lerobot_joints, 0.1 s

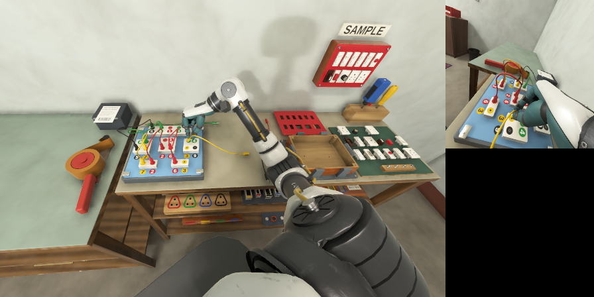R joints 30 38 106 83 -89 -18, 500 -243 127, -8 36 -93, 66 72 22, 0, tips 14 36 126, 18 51 125, 7 45 66, -10 41 59, -22 41 53. Torso joints 284. Base. Head -38 46. Camera 95 -54 578, 48 -42 -77, -61 -79 5
{"j1.pos": 29.9, "j2.pos": 37.9, "j3.pos": 105.9, "j4.pos": 83.2, "j5.pos": -89.3, "j6.pos": -17.9, "grip.pos": 0, "thumb_x.pos": 13.8, "thumb_y.pos": 35.5, "thumb_z.pos": 125.8, "index_x.pos": 17.8, "index_y.pos": 50.7, "index_z.pos": 125.5, "middle_x.pos": 6.6, "middle_y.pos": 44.6, "middle_z.pos": 65.8, "ring_x.pos": -9.8, "ring_y.pos": 41.4, "ring_z.pos": 58.9, "little_x.pos": -21.9, "little_y.pos": 41.2, "little_z.pos": 53.0, "t1.pos": 284.1, "forward.pos": 0.0, "left.pos": 0.0, "turn_left.pos": 0.0, "pan.pos": -37.9, "tilt.pos": 46.2}

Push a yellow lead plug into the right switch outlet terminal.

{"j1.pos": 31.8, "j2.pos": 36.1, "j3.pos": 108.6, "j4.pos": 83.8, "j5.pos": -97.9, "j6.pos": -3.3, "grip.pos": 0, "thumb_x.pos": 15.8, "thumb_y.pos": 49.8, "thumb_z.pos": 121.7, "index_x.pos": 18.8, "index_y.pos": 41.4, "index_z.pos": 122.2, "middle_x.pos": 6.7, "middle_y.pos": 44.7, "middle_z.pos": 65.8, "ring_x.pos": -9.9, "ring_y.pos": 41.5, "ring_z.pos": 58.8, "little_x.pos": -21.6, "little_y.pos": 41.3, "little_z.pos": 52.9, "t1.pos": 284.1, "forward.pos": 0.0, "left.pos": 0.0, "turn_left.pos": 0.0, "pan.pos": -37.9, "tilt.pos": 46.2}
